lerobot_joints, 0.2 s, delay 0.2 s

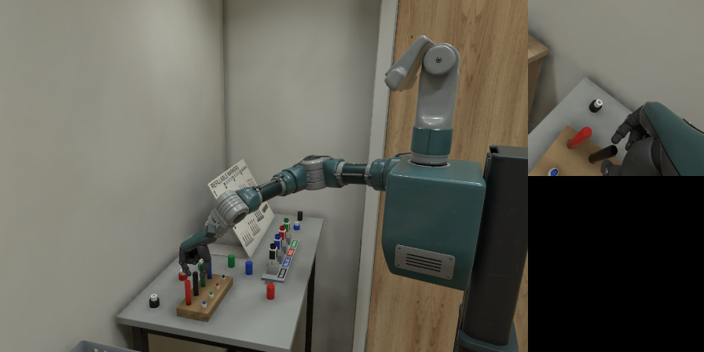R joints 82 17 -95 89 49 -65 68, 600 93 94, -1 0 -100, 97 25 -1, 13, tips 16 26 124, 15 66 125, 6 43 74, -10 40 66, -21 39 60. Torso joints 681. Base. Camera 1 799 617, 46 -85 -26, -88 -48 1
{"j1.pos": 82.3, "j2.pos": 16.8, "j3.pos": -95.2, "j4.pos": 88.7, "j5.pos": 48.9, "j6.pos": -65.1, "j7.pos": 68.1, "grip.pos": 14, "thumb_x.pos": 15.6, "thumb_y.pos": 26.4, "thumb_z.pos": 123.9, "index_x.pos": 15.4, "index_y.pos": 66.4, "index_z.pos": 124.9, "middle_x.pos": 6.0, "middle_y.pos": 43.3, "middle_z.pos": 73.7, "ring_x.pos": -9.9, "ring_y.pos": 40.1, "ring_z.pos": 65.7, "little_x.pos": -21.0, "little_y.pos": 39.1, "little_z.pos": 59.6, "t1.pos": 680.8, "forward.pos": 0.0, "left.pos": 0.0, "turn_left.pos": 0.0}

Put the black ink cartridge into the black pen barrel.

{"j1.pos": 82.2, "j2.pos": 16.8, "j3.pos": -95.3, "j4.pos": 88.7, "j5.pos": 48.7, "j6.pos": -64.9, "j7.pos": 68.2, "grip.pos": 11, "thumb_x.pos": 14.8, "thumb_y.pos": 29.8, "thumb_z.pos": 124.3, "index_x.pos": 14.9, "index_y.pos": 64.5, "index_z.pos": 125.2, "middle_x.pos": 5.8, "middle_y.pos": 43.7, "middle_z.pos": 73.7, "ring_x.pos": -9.9, "ring_y.pos": 40.2, "ring_z.pos": 66.7, "little_x.pos": -21.5, "little_y.pos": 39.1, "little_z.pos": 59.8, "t1.pos": 680.9, "forward.pos": 0.0, "left.pos": -0.1, "turn_left.pos": 0.0}
